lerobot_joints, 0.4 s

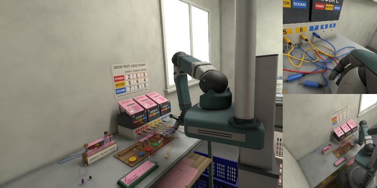R joints 43 62 133 -61 42, 390 -262 23, 47 12 -88, 25 -97 1, 8, tips 17 30 106, 18 64 108, 6 43 74. Torso joints 721. Camera -76 733 527, 58 -79 -18, -81 -57 -10
{"j1.pos": 43.0, "j2.pos": 62.0, "j3.pos": 132.7, "j4.pos": -60.6, "j5.pos": 42.0, "grip.pos": 9, "thumb_x.pos": 17.5, "thumb_y.pos": 30.2, "thumb_z.pos": 106.5, "index_x.pos": 17.9, "index_y.pos": 63.7, "index_z.pos": 107.8, "middle_x.pos": 6.2, "middle_y.pos": 43.3, "middle_z.pos": 73.8, "t1.pos": 720.8}

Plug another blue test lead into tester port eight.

{"j1.pos": 40.8, "j2.pos": 63.0, "j3.pos": 129.4, "j4.pos": -57.7, "j5.pos": 40.7, "grip.pos": 6, "thumb_x.pos": 17.5, "thumb_y.pos": 31.2, "thumb_z.pos": 106.5, "index_x.pos": 17.9, "index_y.pos": 62.7, "index_z.pos": 107.8, "middle_x.pos": 5.8, "middle_y.pos": 43.5, "middle_z.pos": 73.8, "t1.pos": 720.8}
